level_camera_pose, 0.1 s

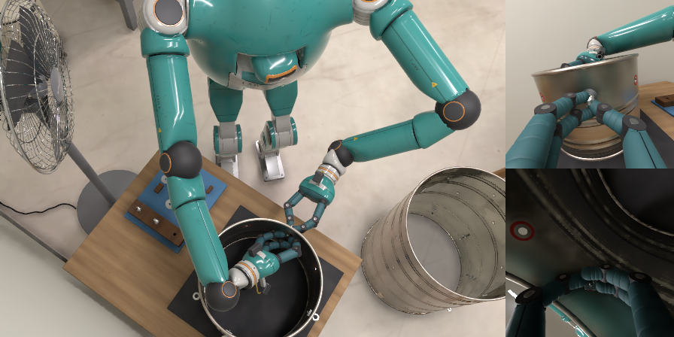R 136 1124 253, 67 43 60, -70 64 32, 1, tips 0 -11 131, 12 -2 125, -12 15 131. L 144 1124 280, -56 0 -83, -81 23 54, 0, tips 0 6 144, 12 -9 146, -12 1 143. Base. Camera 1253, 4 93 36, 100 -4 0
R534781313567543560430564532001t500500500i500500500m500500500 L536781320444500417419523554000t500500500i500500500m500500500 B500500500

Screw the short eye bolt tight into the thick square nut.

R534781313567543560430564533000t500517487i500497498m500481490 L536780320444499417420523555000t500501500i500498500m500499500
